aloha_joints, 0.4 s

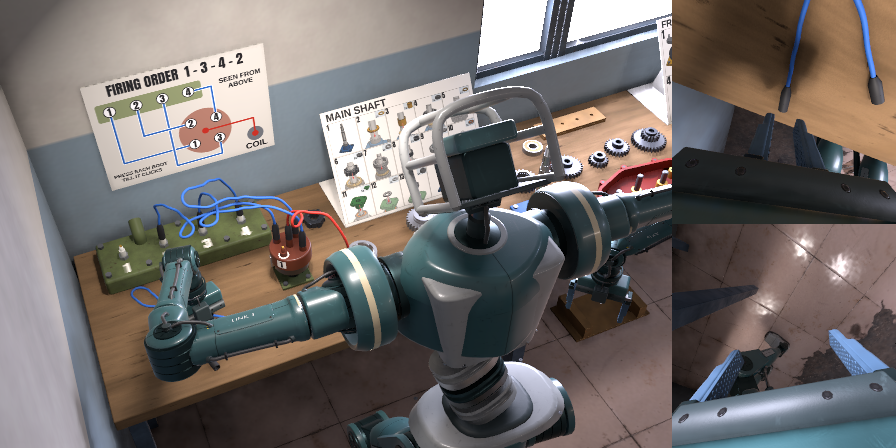R joints 48 101 -115 124 -135 35 -90, 137 -431 695, 0 0 -100, -70 -71 0, 110. L joints 49 87 -67 104 90 -86 29, 310 465 830, -24 -4 -97, 22 -98 -1, 26. Torso joints 360. Base. Camera -785 543 2211, 67 -24 -70, -37 -93 -3
[0.854, 1.523, -1.161, 1.809, 1.576, -1.504, 0.499, 0.23, 0.846, 1.760, -1.999, 2.171, -2.350, 0.618, -1.570, 1.00, 0.360, 0.000, 0.000, 0.000]

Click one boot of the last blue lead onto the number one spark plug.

[0.894, 1.384, -1.278, 1.613, 1.612, -1.587, 0.464, 0.23, 0.846, 1.757, -2.001, 2.169, -2.352, 0.617, -1.568, 1.00, 0.361, 0.000, 0.000, 0.000]
